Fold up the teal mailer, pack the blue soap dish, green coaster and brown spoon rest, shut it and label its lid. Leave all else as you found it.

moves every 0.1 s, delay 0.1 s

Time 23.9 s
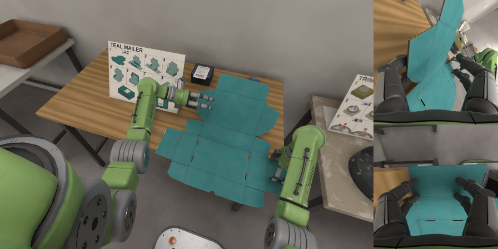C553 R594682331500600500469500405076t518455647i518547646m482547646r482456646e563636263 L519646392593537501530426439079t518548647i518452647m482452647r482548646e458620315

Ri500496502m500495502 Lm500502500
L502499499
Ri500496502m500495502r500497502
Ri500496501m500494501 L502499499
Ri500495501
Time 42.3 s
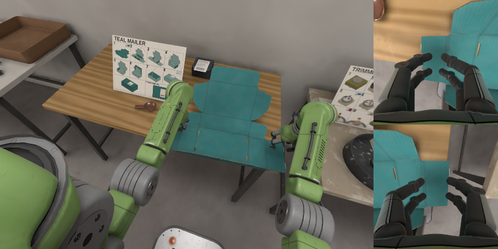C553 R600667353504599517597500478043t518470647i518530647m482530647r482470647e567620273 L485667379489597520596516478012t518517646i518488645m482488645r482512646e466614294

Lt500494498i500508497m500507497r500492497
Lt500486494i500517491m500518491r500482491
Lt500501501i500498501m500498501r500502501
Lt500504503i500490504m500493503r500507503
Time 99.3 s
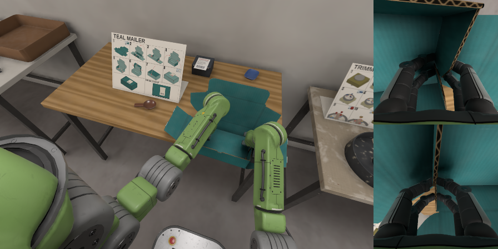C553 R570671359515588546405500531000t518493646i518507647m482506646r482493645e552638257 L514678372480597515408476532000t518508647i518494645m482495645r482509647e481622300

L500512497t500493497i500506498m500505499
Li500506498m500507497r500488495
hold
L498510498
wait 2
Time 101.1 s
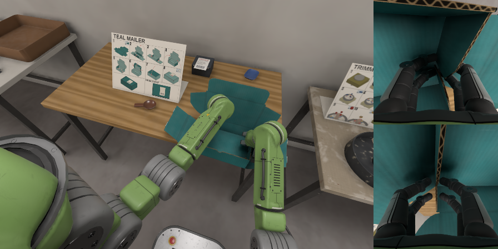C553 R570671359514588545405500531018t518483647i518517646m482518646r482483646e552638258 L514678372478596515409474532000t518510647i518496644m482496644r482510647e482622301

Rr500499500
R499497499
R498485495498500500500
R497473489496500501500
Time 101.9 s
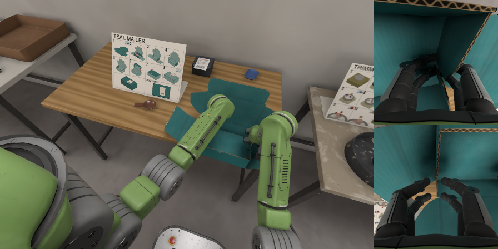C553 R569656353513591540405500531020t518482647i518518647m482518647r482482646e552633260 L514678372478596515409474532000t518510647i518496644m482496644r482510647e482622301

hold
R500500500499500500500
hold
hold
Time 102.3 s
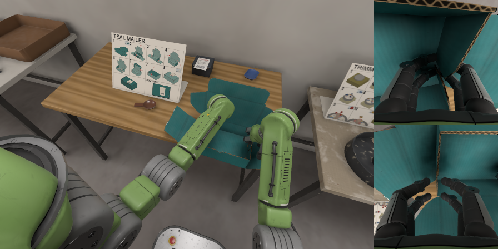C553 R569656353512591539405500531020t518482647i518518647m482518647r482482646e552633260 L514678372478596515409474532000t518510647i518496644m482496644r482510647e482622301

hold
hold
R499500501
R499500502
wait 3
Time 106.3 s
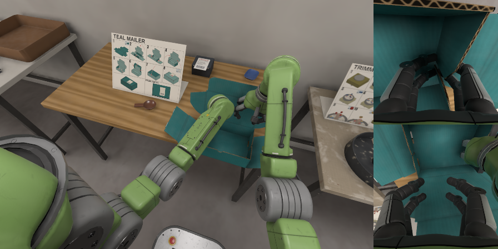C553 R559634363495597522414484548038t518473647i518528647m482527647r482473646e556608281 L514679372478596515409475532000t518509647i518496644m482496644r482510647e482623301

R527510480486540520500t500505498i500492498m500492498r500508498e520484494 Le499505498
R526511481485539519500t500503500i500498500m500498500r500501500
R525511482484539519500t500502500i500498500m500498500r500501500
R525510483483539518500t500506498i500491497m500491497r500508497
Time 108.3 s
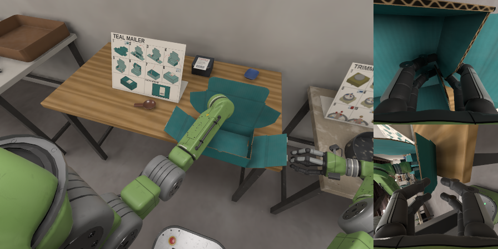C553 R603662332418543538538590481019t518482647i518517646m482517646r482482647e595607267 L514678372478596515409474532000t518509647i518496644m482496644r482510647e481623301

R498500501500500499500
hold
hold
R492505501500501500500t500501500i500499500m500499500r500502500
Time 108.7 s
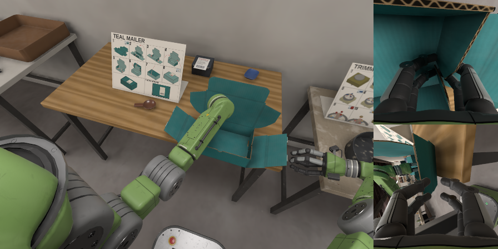C553 R604662332418543539539590481019t518482647i518517646m482517646r482482647e595607267 L514678372478596515409474532000t518509647i518496644m482496644r482510647e481623301

R486511502r500501500
R483514503500501500500
R483511507t500497500i500503500m500503500r500497500
R482499521499494498500t500493500i500507500m500507500r500493500
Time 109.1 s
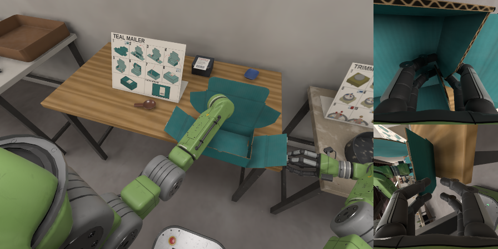C553 R598667333419543540538590480017t518483647i518517646m482517646r482483647e591611266 L514678372478596515409474532000t518509647i518496644m482496644r482510647e481623301

R481486535499488496500m500507500
R475482532498490494500
R468487520498496494500
R465492512498500495500
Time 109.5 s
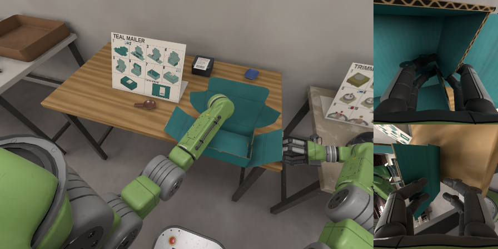C553 R589662344417549528546587484031t518476647i518523646m482524646r482477647e587607274 L514678371478596515409474532000t518509647i518496644m482496644r482510647e481623300

R466495511499501496500t500501500m500499500
R470500510502503500500i500499500
R474502508505506503500
R476502506507508506500
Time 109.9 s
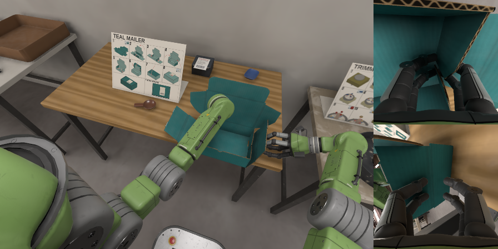C553 R576661349420551531548586483030t518477647i518523646m482523646r482477647e578611271 L514678372478596515409474532000t518509647i518496644m482496644r482510647e482623301

R478501506507508505500t500501500i500498500m500498500r500501500
R482506505502506498500t500505498i500493498m500493498r500503500
R487509504498503491500t500512496i500484495m500484495r500509499
R493511502497501492500t500518493i500476490m500476490r500520493
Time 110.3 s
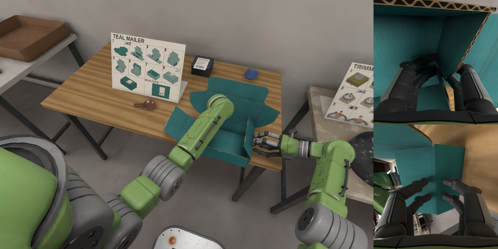C553 R570661352423548541546587484022t518481646i518519645m482519645r482483643e572614266 L514678372478596516409474532000t518509647i518496644m482496644r482510647e481623301

R496512501498500495500r500521493
R496513501t500490504i500512505m500506503r500498503
R495513501t500487505m500511505r500498503
R495514502t500485506m500515507
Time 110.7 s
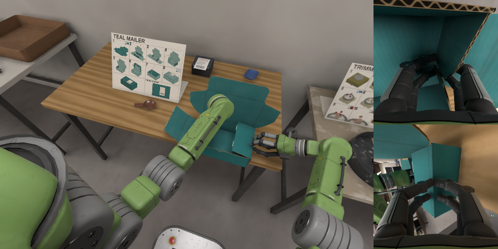C553 R570663352425553541551585483006t518487644i518509643m482512644r482479646e572614266 L514678373478596516409474532000t518509647i518496644m482496644r482510647e481623302

R494513502t500491503m500506502
Rm500500499r500508500
Rt500495502r500511499
Rr500513498
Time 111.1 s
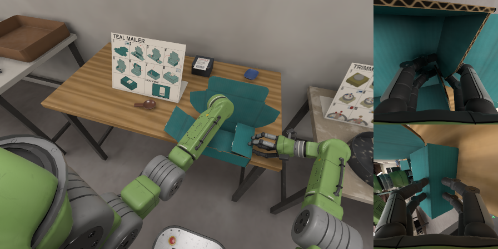C553 R570665352425552541550585483028t518476648i518520647m482521647r482471648e572615267 L514678373478596516409474532000t518509647i518496644m482496644r482510647e481623302

Rt500501500r500514498
Rt500503500r500516498
Rt500504499r500517497
R496507500498500497500t500500499i500505500m500504500r500513497
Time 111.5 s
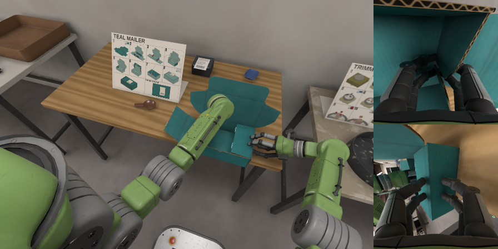C553 R570665352425552541550585483030t518474648i518520647m482521646r482473648e572615266 L514678372478596516409474532000t518509647i518496644m482496644r482510647e482623301

R494504500497500492500t500500499m500505501r500513497
R492500501495500487500t500500499m500504500r500513497
R491497502494500485500t500501499
R492495502494500484500t500499499i500503500m500502500r500509498
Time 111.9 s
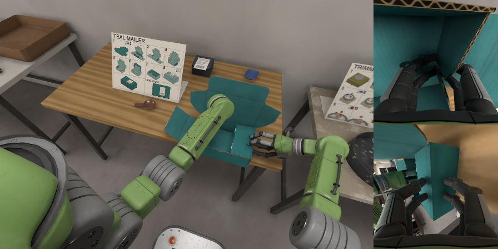C553 R568664352432562539559578479034t518475647i518524647m482525647r482477646e568613265 L514678372478596516409474532000t518509647i518496644m482496644r482510647e482623301

R492497502493500482500t500496500i500504500m500504500r500503499
R492499502493500481500i500504500m500504500r500500499
R492500502493500481500r500498501
R492500502493499481500i500502500r500496502
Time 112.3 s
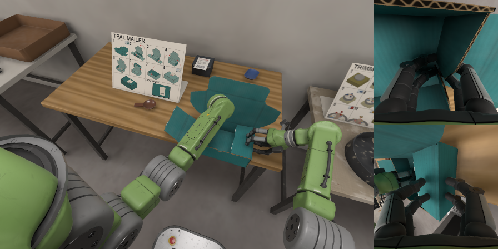C553 R566662353449580532576559473041t518471647i518528647m482529647r482479645e563610264 L514678372478596516409474532000t518509647i518496644m482496644r482510647e482623301

R493501502494499482500t500498500i500502500m500502500r500494502
R494502501494500484500i500502500r500493502
R495503501494500485500r500493501
R496503501495500485500t500501500i500500499m500499500r500496501
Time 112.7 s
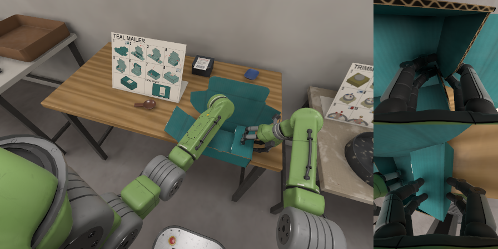C553 R564662353469592525587538469045t518469647i518530647m482532647r482472646e559609265 L514678372478596516409474532000t518509647i518496644m482496644r482510647e482623301

R497503501496500486500t500501500i500499500
R497504500496500488500m500498500
R498505500496500490500
R499506500496500491500t500502500i500498500m500499500r500502500
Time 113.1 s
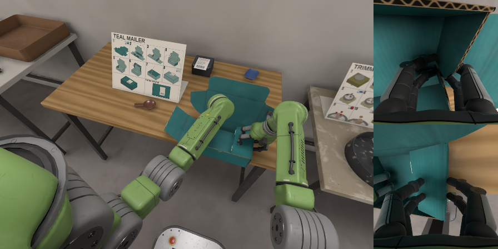C553 R564663354486597520593520468044t518470647i518530647m482531647r482469647e556608267 L514678372478596516409474532000t518509647i518496644m482496644r482510647e482623301

R500508500497500492500t500505499i500494499m500494499r500506499
R500509500498500493500t500507498i500491498m500491498r500509498
R500510500498500494500t500499500i500499500m500498500r500502500
R500510500498500495500t500500501m500501501r500499501
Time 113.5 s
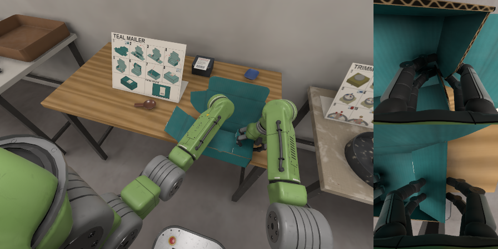C553 R564665354496599516594509467035t518476646i518527646m482527646r482471646e554609268 L514678372478596516409474532000t518509647i518496644m482496644r482510647e482623301

R500511499498500496500t500504500i500493499m500493499r500507499
R501511499498500496500t500506499i500491498m500491498r500508499
R501510499498500496500
R501510499499500496500i500492498m500493498r500507498
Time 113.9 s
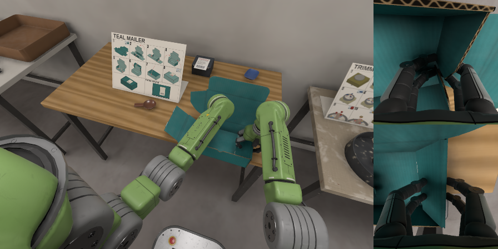C553 R564668353502599514594503467031t518478646i518525646m482525646r482474646e553610269 L514678372478596516409474532000t518509647i518496644m482496644r482510647e482623301

R501510499499500498500t500503499i500492498m500493498r500506498
R502511499t500504499i500492498m500492498r500505499
R502511498i500492498m500492498r500505499
R502510498t500504499i500491498m500492498r500505499
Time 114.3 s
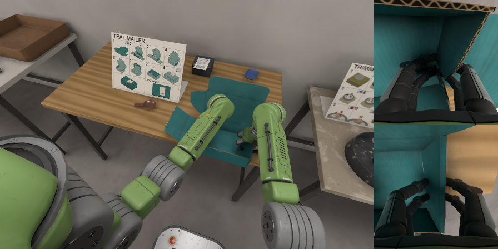C553 R565672353504599513594500467023t518481645i518520645m482521644r482479644e553611269 L514678372478596516409474532000t518509647i518496644m482496644r482510647e482623301

R503507498t500508498i500488497m500488498r500510498
R503504498t500509498i500487497m500488498r500510498
R503503498t500509498i500487497m500488498r500510498
R502502499t500508497i500487496m500488496r500510497
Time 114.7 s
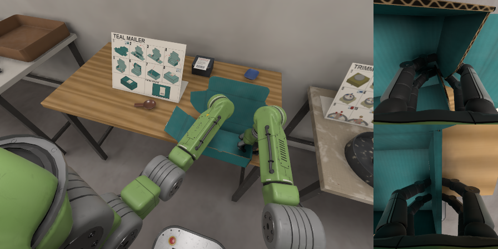C553 R567673352504599513594500467010t518487644i518513643m482514644r482487643e554612268 L514678372478596516409474532000t518509647i518496644m482496644r482510647e482623301

Rt500509497i500486496m500487496r500510497
Rt500510496i500486495m500487495r500510496
Ri500486495m500486495r500511496
Rt500511495i500484493m500485493r500513495
Rt500512495i500483493m500484493
Rt500513494i500482491m500483492r500515493
Ri500481491m500481491r500516493
Rt500514493i500479490m500480490r500517492
Ri500478489m500479490
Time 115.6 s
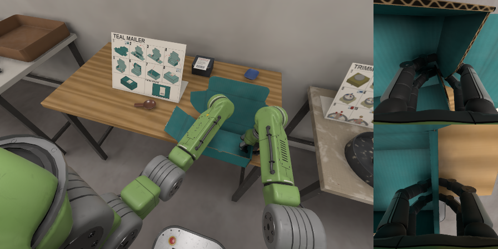C553 R567673352504599513594500467003t518491644i518510643m482510644r482491643e554612268 L514678372478596516409474532000t518509647i518496644m482496644r482510647e482623301

Rt500515492i500477488m500478489r500519491
Rt500516491i500476487m500477488r500520490
Rt500517491i500475487m500476487r500521489
Rt500518490i500474485m500475486r500522488
hold
Rt500519489i500472484m500473485r500524487
Rt500520489i500471483m500472484r500525486
Rt500521488i500470482m500471483r500526485
Rt500521487i500469481m500470482r500527484
Rt500522487i500468480m500469481r500527483
Rt500523486i500467479m500468480r500528482
Rt500520488i500470481m500471482r500526484
R499503500499500498500t500515492i500476487m500478488r500519490
R499504500498500496500t500510495i500484492m500485493r500511495
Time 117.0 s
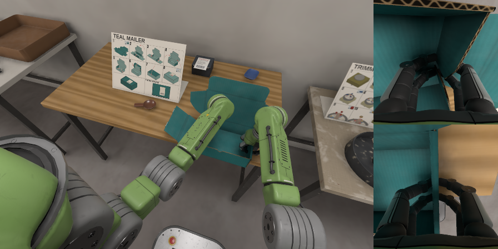C553 R567673352505599513595500467003t518491644i518510643m482510643r482491643e553612268 L514678372478596516409474532000t518509647i518496644m482496644r482510647e482623301

R498505500498500495500t500506497i500488495m500490496r500506497
R498507500498500495500t500504498i500492497m500493498r500503499
R499507500500500501500t500503499i500494498m500495499r500501500
R500507499501500506500t500501500i500495499m500497499r500499501
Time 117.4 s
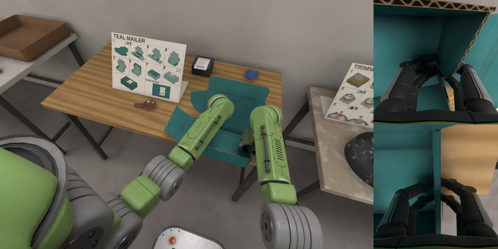C553 R567674353511599512594493467005t518490643i518511644m482511644r482490643e553612269 L514678372478596516409474532000t518509647i518496644m482496644r482510647e482623301

R501506499501500506500i500496499m500498499r500498501
Rt500501500i500497499m500499499r500497501
Rt500501500i500498500m500499500
R499503500i500499500m500501501r500501500
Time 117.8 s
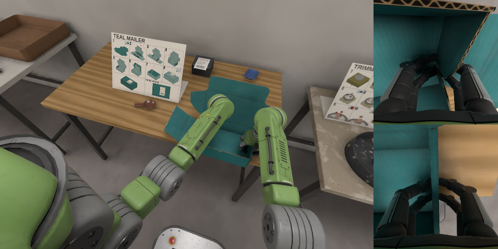C553 R567674352505599514595500467006t518489644i518511644m482512644r482488644e554612268 L514678372478596516409474532000t518509647i518496644m482496644r482510647e482623301

Rt501500500r500501500
Rt501500500i500499500
Rt500501500i500498500m500498500r500501500
Ri500499500m500499500
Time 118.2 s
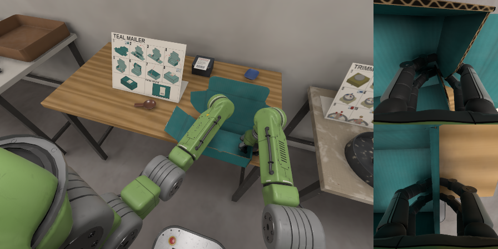C553 R567675352505599513595500467008t519488645i518512645m482513645r482488645e554612268 L514678372478596516409474532000t518509647i518496644m482496644r482510647e482623301

Rt499500500i500500499m500501500r500499500
Rt500499500i500501500r500498500
Rt500498500i500502500m500502500r500497500
Rt500497500i500503500m500503500r500497500
Rt500493500i500506500m500507500r500494500
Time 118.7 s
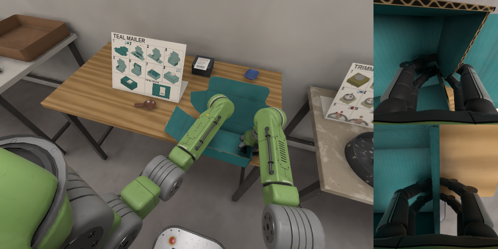C553 R567675352505599513595500467012t519486645i518514645m482514645r482486645e554612268 L514678372478596516409474532000t518509647i518496644m482496644r482510647e482623301

Rt500488501i500510501m500509501r500490501
Rt500487501m500508501r500489502
Rt500493501i500507501m500506501r500490502
Rt500499500r500493501
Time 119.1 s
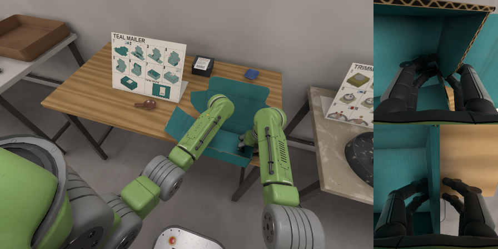C553 R567675352505599513595500467034t519473646i518523646m482523646r482474646e554612268 L514678372478596516409474532000t518509647i518496644m482496644r482510647e482623301

Ri500502501r500496501
Rt500501500i500500501m500499500r500499500
Rt500504499i500494499m500493499r500508498
Ri500493498r500510498
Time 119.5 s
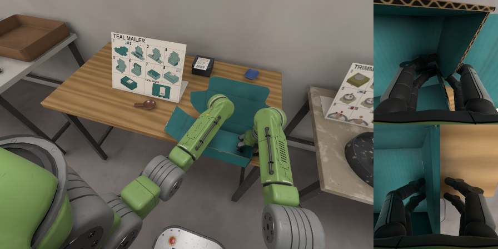C553 R567675352505599513595500467035t519473646i518524646m482524646r482471647e554612268 L514678372478596516409474532000t518509647i518496644m482496644r482510647e482623301

Rt500506499i500492498m500492498r500510498
R500499500t500510497i500487495m500487495r500516495
Rt500513496i500483494m500483493r500520493
hold
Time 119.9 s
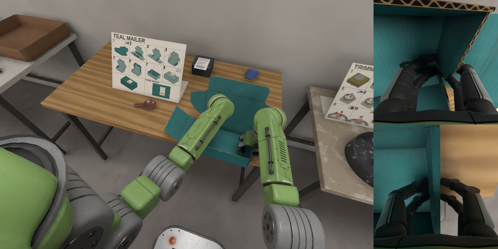C553 R567675352505599513594500467012t519484643i518512642m482512643r482484643e554612268 L514678372478596516409474532000t518509647i518496644m482496644r482510647e482623301

R499499500t500510497i500486495m500486495r500516495
Rt500508498m500487495
Ri500488496r500513496
Rt500506498m500487495r500513495
Ri500487495m500486494
Ri500487494
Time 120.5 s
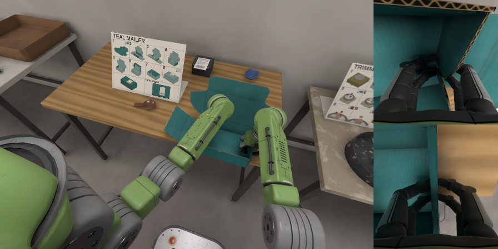C553 R567675352505599513594500467005t519488643i518509643m482509643r482489643e554612268 L514678372478596516409474532000t518509647i518496644m482496644r482510647e482623301

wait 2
R498500501499500499500t500503499i500492496m500491496r500508496
R498501501499500497500t500501500i500495498m500494498r500505498
R497503501498500495500t500499501i500497499m500496499r500503499
R497504501498500495500t500498501i500498500m500498500r500502500
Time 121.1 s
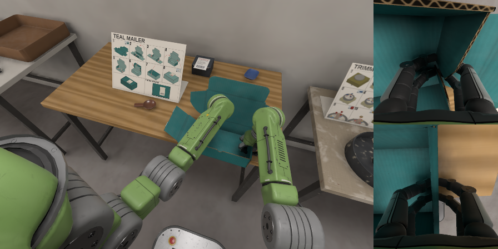C553 R568675352509599511594495467006t519488644i518510643m482510643r482488643e553612269 L514678372478596516409474532000t518509647i518496644m482496644r482510647e482623301

R498504500500500500500i500499500m500498500r500501500
R499504500503500506500t500498500i500500501m500499500r500499500
R499502500503500506500t500498500m500500499r500499500
R499501500501500503500i500501500m500500499r500499501
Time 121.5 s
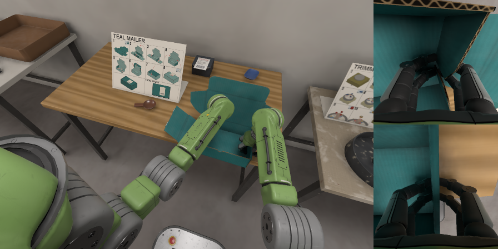C553 R567676352505599513594500467010t519485644i518511644m482511644r482487644e554613268 L514678372478596516409474532000t518509647i518496644m482496644r482510647e482623301

Rt500499501m500499500r500499501
Rm500499500
Rt500501500i500498500m500497500r500502499
Rt500502500
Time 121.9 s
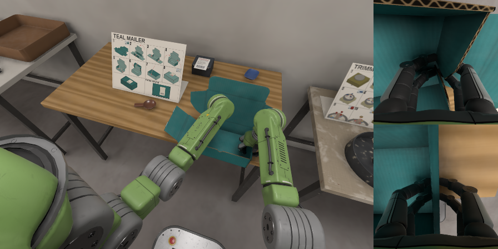C553 R567676352504599513594500467012t519484645i518512644m482512644r482485645e554612268 L514678372478596516409474532000t518509647i518496644m482496644r482510647e482623301

R500500501
R500497503504500499500t500499500i500501500m500500501r500500501
R501494505507500497500t500495501i500506501m500506501r500496501
R501492505509500497500t500493502i500509502m500509502r500493502
